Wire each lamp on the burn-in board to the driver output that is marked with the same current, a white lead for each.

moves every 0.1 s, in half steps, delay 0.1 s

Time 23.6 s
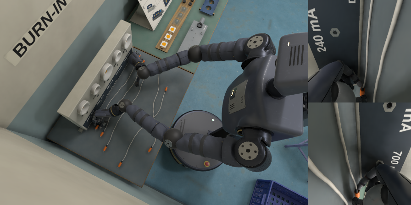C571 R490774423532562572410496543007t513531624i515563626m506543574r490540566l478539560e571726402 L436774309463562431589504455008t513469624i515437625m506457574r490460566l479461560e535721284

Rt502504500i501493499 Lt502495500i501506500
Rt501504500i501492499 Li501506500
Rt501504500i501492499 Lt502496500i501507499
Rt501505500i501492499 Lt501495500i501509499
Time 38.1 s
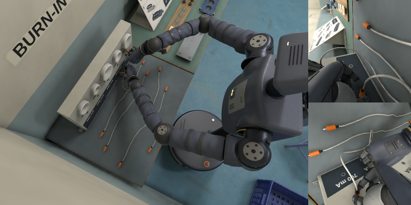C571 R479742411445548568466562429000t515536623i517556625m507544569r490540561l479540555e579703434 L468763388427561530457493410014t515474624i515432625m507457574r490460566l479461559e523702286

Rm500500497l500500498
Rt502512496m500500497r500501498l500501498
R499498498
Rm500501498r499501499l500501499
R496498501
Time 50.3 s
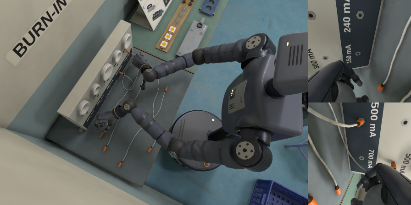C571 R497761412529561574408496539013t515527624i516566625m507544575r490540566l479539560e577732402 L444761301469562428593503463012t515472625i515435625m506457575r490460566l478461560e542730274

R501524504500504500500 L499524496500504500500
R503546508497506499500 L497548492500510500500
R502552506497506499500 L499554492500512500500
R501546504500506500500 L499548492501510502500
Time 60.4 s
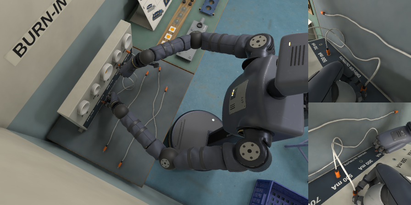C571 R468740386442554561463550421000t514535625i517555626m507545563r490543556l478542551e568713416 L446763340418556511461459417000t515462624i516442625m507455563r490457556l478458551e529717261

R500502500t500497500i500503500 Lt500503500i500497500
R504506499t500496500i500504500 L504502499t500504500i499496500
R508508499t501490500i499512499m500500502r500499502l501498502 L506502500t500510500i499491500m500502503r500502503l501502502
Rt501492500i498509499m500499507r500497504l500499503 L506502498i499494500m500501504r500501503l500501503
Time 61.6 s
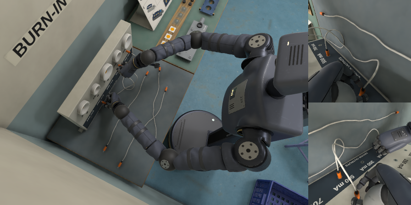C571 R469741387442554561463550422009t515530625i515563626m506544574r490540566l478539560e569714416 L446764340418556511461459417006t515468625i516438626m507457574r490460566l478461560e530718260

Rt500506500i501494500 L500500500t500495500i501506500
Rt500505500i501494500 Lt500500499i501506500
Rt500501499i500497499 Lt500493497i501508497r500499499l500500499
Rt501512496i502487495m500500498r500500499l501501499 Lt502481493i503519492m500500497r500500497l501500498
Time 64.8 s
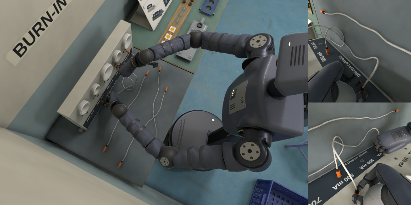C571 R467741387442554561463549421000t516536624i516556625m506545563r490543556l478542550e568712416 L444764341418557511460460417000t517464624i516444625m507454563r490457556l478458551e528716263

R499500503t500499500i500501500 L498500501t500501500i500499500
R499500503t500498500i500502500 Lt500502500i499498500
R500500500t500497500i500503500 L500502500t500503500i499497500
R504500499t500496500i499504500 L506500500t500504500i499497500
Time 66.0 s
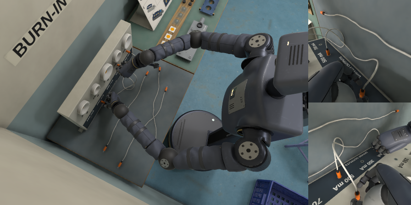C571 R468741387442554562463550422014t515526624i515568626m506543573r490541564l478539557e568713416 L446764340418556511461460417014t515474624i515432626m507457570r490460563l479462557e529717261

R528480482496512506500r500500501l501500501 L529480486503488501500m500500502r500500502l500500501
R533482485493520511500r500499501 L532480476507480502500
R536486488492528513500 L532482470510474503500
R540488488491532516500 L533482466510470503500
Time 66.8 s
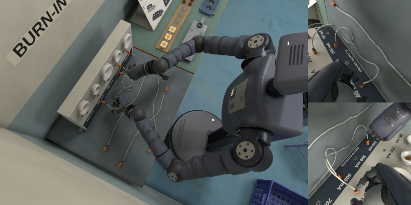C571 R482735381455552573432533434012t515527624i516566626m506543574r490540566l479539559e574721414 L459756329416553490491468406012t515472624i515434626m506457574r490460566l479461560e540728248

R532500495491532518500 L519490462510466503500
R531504498493532517500 L515494463510466505500
R527508499495532516500 L508496461510468505500
R525512500496534514500 L504496461510468503500
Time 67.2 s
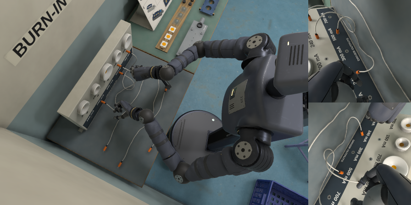C571 R490735381467552579414518452012t515527624i516566626m506543575r490540566l479539559e578727409 L463753320419553472517476404012t515472624i515434626m506457574r490460566l479461560e548734246

R522516503498534511500 L499500460510466503500
R519520506497532510500 L495504460508466504500
R516524509497532510500 L490506459508468504500
R515526512498534507500 L485508456510468505500
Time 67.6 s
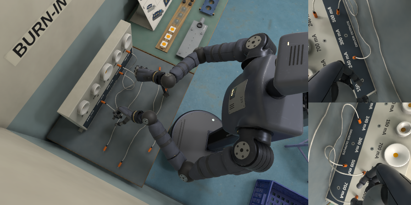C571 R496738381482552583404508474012t515527624i516566626m506543575r490540566l479539559e579732403 L463753310427553457541483410012t515472624i515434626m506457574r490460566l479461560e554739248

R513530513497534505500 L481510456510466505500
R510534516497534505500 L476512455510466503500
R506538519497532505500 L474512456510468503500
R505538520495532504500 L477514457510468503500
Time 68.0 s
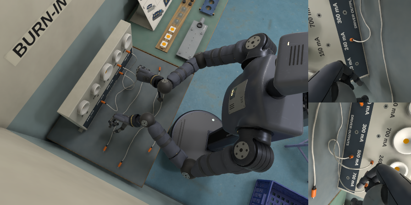C571 R499745384501554584400503500012t515527624i516566626m506543575r490540566l479539559e580735397 L459755299438555444563491422012t515472624i515434626m506457574r490460566l479461560e557741252

R507538521493534504500 L476514455510468503500
R506540519494532506500e493504479 L474512456510468503500
R505538520496530506500 L474510456508468504500
R504534518496528506500 L478510461508472504500e483492506
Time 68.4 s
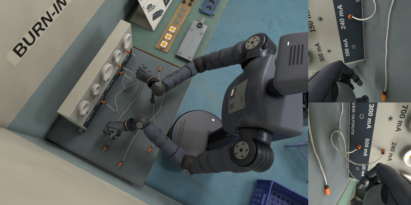C571 R501754389520558579403500525012t515527624i516566626m506543575r490540566l479539559e579736391 L455759289452559435580498440012t515472624i515434626m506457574r490460566l479461560e557741256

R503528516496524506500 L483508468508476504500e478486491
R504522511497518505500 L487506473505482503500e482490496
R502510506499510503500 L491502486503490501500e492496503
hold
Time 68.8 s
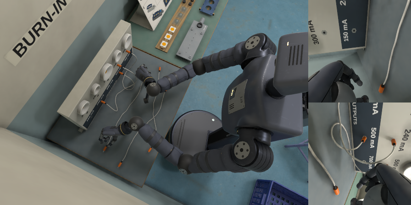C571 R503760392532561573409497542012t515527624i516566626m506543575r490540566l479539559e578737388 L451761282463561430589503455012t515472624i515434626m506457574r490460566l479461560e553739256

hold
L502500499
R500504500 L499504498
R503524503 L499524496
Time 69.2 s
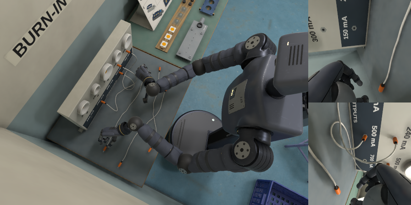C571 R503761392533561572410497543012t515527624i516566626m506543575r490540566l479539559e578737387 L451761281464561430590503457012t515472624i515434626m506457574r490460566l479461560e553739257

R504546505 L498544494500502500500
R503552508498500501500 L498552494500504500500
R502548506 L498550494
R503538503 L499538496
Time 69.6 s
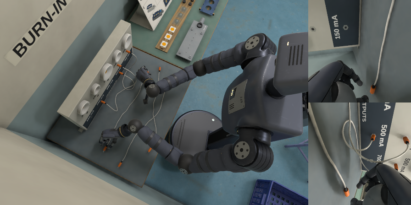C571 R503769393532561572410497543012t515527624i516566626m506543575r490540566l479539559e580738387 L450769280463561430590503456012t515472624i515434626m506457574r490460566l479461560e554740256

R503526501 L499526498
R500512500
L502506499
R501506502
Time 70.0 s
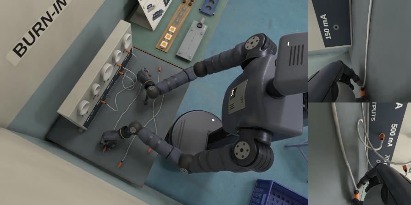C571 R503774393532562572410496543012t513528624i515566626m506543575r490540566l479539559e581739386 L450774279463561430589504455011t513472624i515434626m506457574r490460566l479461560e555740257

Rt503500501 Lt503501501
Rt502503501i500495500 Lt502497501i500506500
R501504502t502504501i500494500 Lt502496501
Rt502506500i501493500 Lt502495500i501507499
Rt502507499i501492499 Lt502493499i501508499
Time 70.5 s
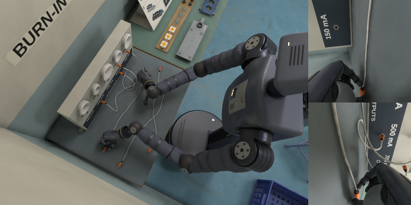C571 R503774393532562572410496543010t513529625i515565626m506543575r490540566l479539559e581739386 L450774280463561430589504455009t513470625i515436626m506457574r490460566l479461560e555740257

R501504502t502507499i501491499 Lt502493499i501508499
Rt502506500i501491499
Ri501491499 Lt501496500i501508499
Rt501499500i501490499 Lt501501500
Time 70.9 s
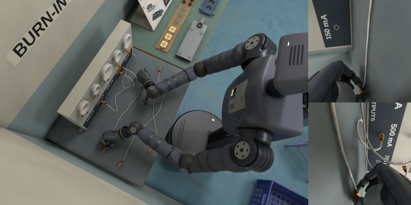C571 R503774394532562572410496543002t514535624i515561627m506543575r490540566l479539559e581739386 L450774280462561430589504455001t514464624i515439626m506457574r490460566l479461560e555740257

Rt502504498i502491497m500500499 Lt501496499i501508498r500500499l500500499
Rt502509496i502487495m500500497r500500497l500500498 Lt502491497i502513495m500500497r500500497l501499498
Rt502515495i503484493l500500497 Lt503487496i503516494l501500497
Rt502513496i503484494m500500497r500500497l501500497 L501506497t502488496m500500497r500500497l501499497
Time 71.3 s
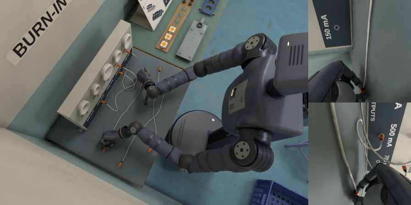C571 R503774394532562572410496543000t514536624i516558627m506543574r490540566l479539559e581739386 L450774280462561430589504455000t514464624i516441626m506457573r490460565l479461559e555740257

Rm500500497r500500497l501501497 Lt502487496m500500497r500500497
Rm500500497r500500497 Lm500500497l500500498
Rm500500497r500500497l500500498 Lm500500497r500500497l500500498
Rm500500497r500500497l500500498 Lt502488496m500500497l500500498
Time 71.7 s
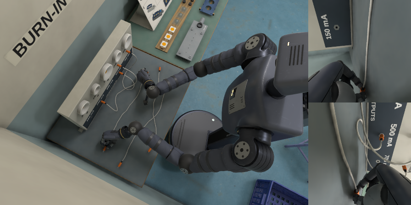C571 R503774394532562572410496543000t514537624i516558626m506544569r490540561l479540555e581739386 L450774280462561430589504455000t514463624i516442626m506457569r491460561l479461555e555740257

Lm500500497r500500497l500499498
Rm500500497r500501497l500501498
R502504499 L501504497m500500497r499499497l500499498
R501494497m500500497l500501498 L503496501499502496500
R497482492499498498500 L501484504498504494500
R490470482501490496500t501510497i502486495m500501498r499501499l500501499 L501476510495510491500t502490497i502513496m500499498r500499499l500499499
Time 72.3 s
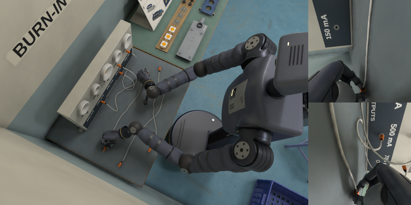C571 R503774393532562572410496543000t515537624i516558626m507544565r491541557l479541552e581739386 L450774280463561430589503455000t514463624i516442626m507456564r490459557l479459552e555740256

R485466474503484495500t501506498i501491497 L501474515492516488500t501494498i501509497r500498499
R480466467502478493500t501505499i501492498m500501500r499502500l500500501 L500478519489522485500t501495499i501508498m500499500r500498500
R475468462503474490500m500500501r500501501 L500482519485526482500t501494498m500500502r500499501l500500501
R474468460503472490500t501507498m500500502 L498484520483528480500i501507498r500500502l501501501
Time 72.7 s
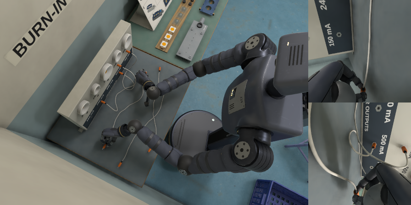C571 R500767388526560576406499533001t514536624i516558626m507545563r490542556l478541551e579738386 L450769283460561431583493445000t515464624i516442626m507455563r490458556l478458551e553739255

R474466460504470492500i501493498r500500501l501500501e482488504 L499484522483528482500m500500502
R476466460502470493500e482486504 L501484521482528483500
R476468460503472490500e483486499 L501484521482528485500
R473466458503470490500 L499484522483528487500
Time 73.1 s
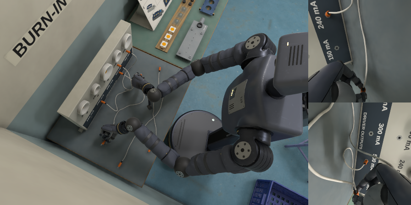C571 R494759380512556582401505511001t514535624i516557626m507545565r490542558l479541553e575735386 L450765287453557432567473431000t515464624i516442626m507455565r490458558l479459552e548735253

R473466456503468490500t501507498i501491497r500500501 L499484522483530487500
R473464456503468490500 L499484522484530489500
R472462455501468491500 L499486523485532492500
R470460455501468491500 L498484524490532495500
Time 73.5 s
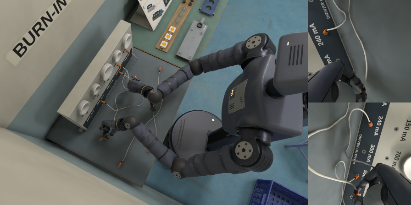C571 R487752370497554584402513488001t514535624i516557626m507545565r490542559l479541553e571732385 L449762292444553437547458423000t515464624i516442626m507455565r490458558l479459552e544732251

R470462455503466490500 L497486522494532496500
R470462455503466490500 L497486522499534498500
R470462455503466490500 L496488520503534501500
R468466456503466490500t502509498i502490497r500500499 L494490519509534501500t501492497i501508497
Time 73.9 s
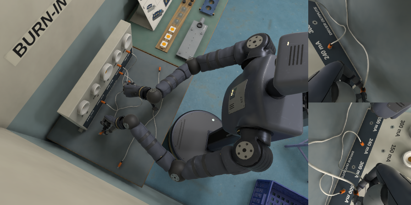C571 R480743360480553582409521464001t514535624i516557626m507545565r490542559l479541553e566728384 L448758298431552450526453416000t515464624i516442626m507455565r490458558l479459552e541729248

R467470458503468490500t502511497i502488496m500500499r500500498l500500499 L492490520513534500500t501493498i501507498l500500501
R464474462503468490500t502512497i502487496m500500498 L491492518517532501500t501492498
R462480462503468490500t501513496i502486495r500501498 L489494518519532500500t501493498
R460484463503468490500t501514495i502485494l500501499e470464500 L489496516520532497500t501492498i501509497
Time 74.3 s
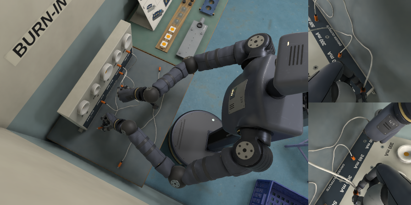C571 R471736351463553577422528444001t515535625i516556626m507545565r490542557l478541552e560722382 L446757303420554474503460408000t515464624i516442626m507455565r490458558l479459553e540726242

R457488466503468490500m500500499e465452508 L487496517520532495500t501493498i501508497
R454492469503468490500t502514495e467450507 L484500516519532494500t501492498i501509497r500500499l500500499
R454498469501468491500e468446505 L483502518519532494500t501493498i501507498
R455502473501472491500e471446501 L484504516517530494500
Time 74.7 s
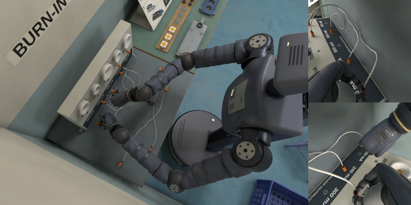C571 R461734342450553568441536428000t514535624i516556626m507545563r490543556l478542551e553713382 L443756308419558501480474406000t515464624i516442626m507455565r490458558l478459553e537722238

R459502478502474493500e473450496 L486502515513526494500r500500501l501500500
R466504482500478494500e479460494 L489502512509520495500
R475502487501484496500e484466495 L491500511505516496500
R487500494t502512497i502488496e490480497
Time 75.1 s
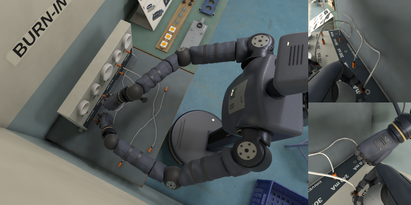C571 R452734337441556558458540419000t514535624i516556626m507545563r490543556l478542551e547702381 L440757312424561522461485409001t515464624i516442626m507455565r490458558l479459553e533719242

Rt502508498i502491497
Rt502507498i501493498m500500501l500499501 L502500499500500500500
Rm500500502r500499501
R501502502498500501500r500499502 L500502500502500499500
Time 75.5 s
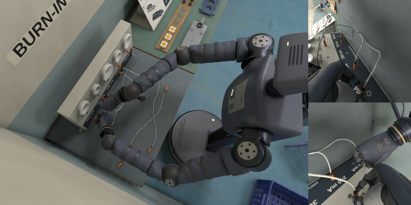C571 R450734336439556556461541417001t515535625i516556626m507545563r490543556l478542551e546699381 L439757313425561526458486411001t515464624i516442626m507455565r490458559l479459553e532718244

R497510505492500503500l501500501e503500516 L497510503508500497500
R494518508485500507500e505502526 L495518504515500493500
R493522511482500508500e510512530 L493522504518500492500
R495524510480500509500 L493524504518500492500
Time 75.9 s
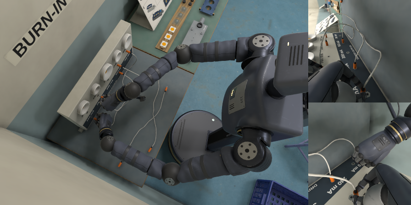C571 R449736336438557553460535415001t515535624i516557626m507545565r490542558l478541553e546699384 L439759313427561530457492410001t515464624i516442626m507455565r490458559l479459553e532719246

R496518508484500508500 L493518504516500492500
R496508506487500506500 L494510502513500494500
R495504504 L494504502
R494500502 L495500504502500499500
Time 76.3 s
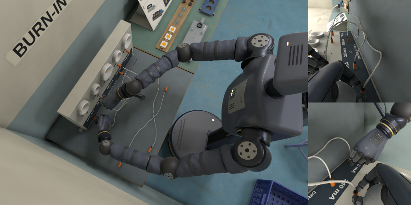C571 R448741338435560546458522412001t515535624i516557626m507545565r490542558l479541553e549704388 L437763314430561537457506410001t515464624i516442626m507455565r490458559l479459553e531719252

R492500503 L493498504
R493500504 L492500503
R493500504 L492500503
R495498504 L493500504
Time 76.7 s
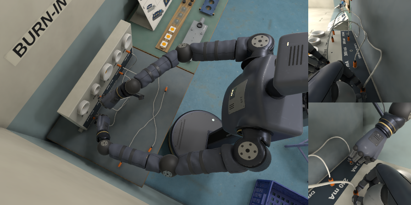C571 R447741339434560545458521412001t515535624i516557626m507545565r490542558l479541553e549703388 L436763315431561538457507410001t515464624i516442626m507455565r490458559l479459553e530718254

R497498503 L495498504t500492498
Lt499491497i501509497r500500499
Lt500490497i502510497m500500499r500500498
Lt500489496i502511496m500500498l500499499
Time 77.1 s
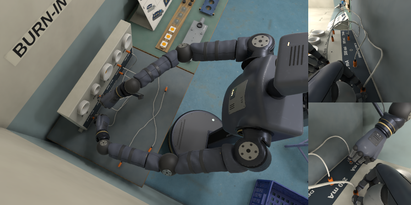C571 R446740339434560545458521412001t515535624i516557626m507545565r490542558l479541553e548703387 L435763315431561538457507410000t515464624i516442626m507455565r490458559l479459553e529717255

Rt500509498i502490497m500499501 Lt500485495i502515495
R497500503t500512496i502486495m500499500r500500499 Lt501477491i504523491
R495500504t500513496m500500499l500500499 L495500504t502474489i505525489
R492500503506500498500t501514495i503485494m500501498r499501498 L493500504493500504500i505526488r500499499
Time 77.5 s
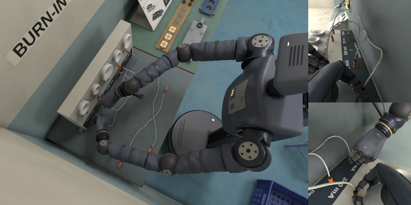C571 R446740339434560545458521412000t515535625i516556626m507544565r490542558l479541553e548703387 L435763315431561538457507410000t515463624i516443626m507455564r490458557l479458552e529717255

R492502503513500494500t501517494i503482493 L492500507487500506500m500500499l500500499
R491502505516500492500t502519493i504480492 L492500507484500508500
R491504505518500492500t502522492i503478491m500500499l500501499e484470478 L490500508482500508500
R491504505518500492500t503524491i505476489r500500499e482462479 L490502508482498510500
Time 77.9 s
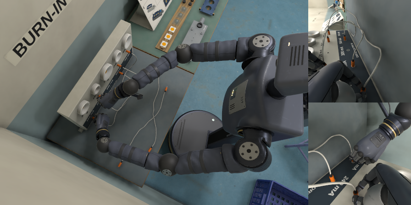C571 R445740339436559550459529413000t515535624i516556626m507545564r489543557l478541552e547700384 L435763316429562533457498410000t515463624i516443626m507455563r490457556l478458551e529717255

R491504505516500492500t503527489i505474487e484464478 L490500508486498509500
R491504505509500495500 L491500505491500505500
hold
hold
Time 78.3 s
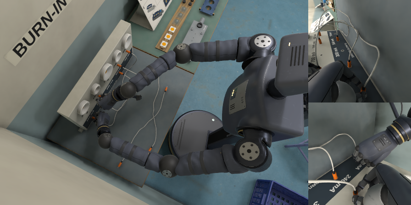C571 R445740339439556556461540417000t515535624i517555626m507545563r490543556l478542551e544694380 L435763316425561527457487411000t515463624i516443626m507455563r490457556l478458551e529717254

hold
R497502503t502514496i502487495 L494500502t500487495i502514495
R498502501t501500500i499500500e497490503 L498500501t499500500i500501500
R498502501t500498500i500501500e497488503 L500502500t500502500i500499500
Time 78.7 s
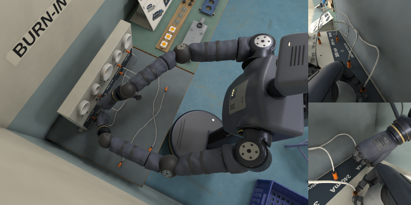C571 R445740339439556556461540417000t514535625i517555626m507545563r490543556l478542551e544694380 L435763316425561526457486411000t515463624i516443626m507455563r490457556l478458551e529717253

R500502500t500498500i500503500e496488501 Lt500502500i500497500
R504504501t499497500i500503500 L502502499t501503500i500496500
R506506500t500493499i499509499m500500502r500499502l500499501 L506502500t500507500i499491499m500500502r500501502l500501501
R506504498t500492499i499510499m500500504r501497503l501498505 Lt500509500m500503504r500500504l501503503
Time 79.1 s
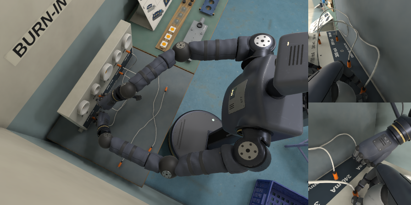C571 R445741339439556556461540417005t515532625i517558626m507545563r490543556l478542551e543692381 L435763316425561526457486411004t515466624i516440626m507455563r490457556l478458551e530717253

Rt501496500m500499504r500498506l500499503 Lt500507500m500501507r500502506l500502505
Ri499504500m499499507r500499504l501498505 Lt500503500m500500504r500501503
Rm499500506l500500503 Lm500500503r500503504l500500502
Rt500506500i499498500m500500507r500500505l501499505 Lt500494500i500504500m499500506r500501505l501500504
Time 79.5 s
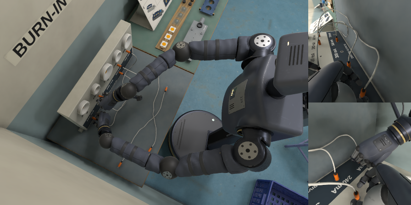C571 R446741339439556556461540417015t515526624i516568625m507544568r490540561l478540555e543692381 L435763316425561526457486411015t515474624i515432625m507457569r490459561l478461555e530718252

R501500502t500507500i500496500m500500504 L499502498i500505500
R503500503 L499504496i500505500
Rt500505500i500496500 Lt500496500i500505500m500499501
R501500502t500505500i500496500 Lt500496500i500505500l500500501
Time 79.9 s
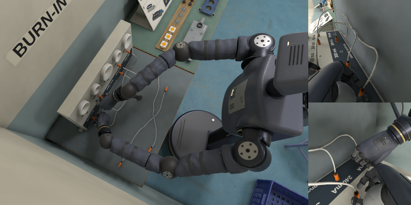C571 R446741339439556556461540417008t515532625i515565625m506544574r490540566l479539560e544692382 L435764315425561526457486411008t515469624i515436625m506457574r490460566l479461559e530718252

Rt500505500i500496500 Lt500496500i501505500
Rt500505499i501495500 Lt500496500i501506500
Rt500500499i501495500 Lt500496500i501506500
Rt500501499i500499500 Lt501494498i501507498r500500499
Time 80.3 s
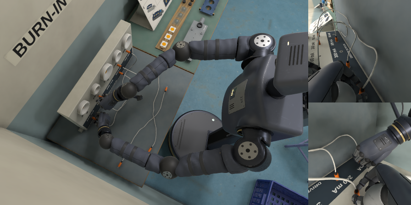C571 R446741339439556556461540417002t515536625i515561625m506544574r490540566l479539560e544692382 L435764315425561526457486411002t515466625i516441626m506456574r490460566l479461560e530718252

R497498499t501512496i502490496m500500499r500500499l500500499 L501498502t502482493i503517492m500500497r500500497l500500498
Rt502525491i503480491m500500497r500500497l500500497 L499496503t503472487i505526486
R496498501t503532485i505472486l501500497 L497496503t503470486i505528485m500500497r500500497l501500497
R493498504t503530486m500500497r500500497 L492498503m500500497r500500497l501499497
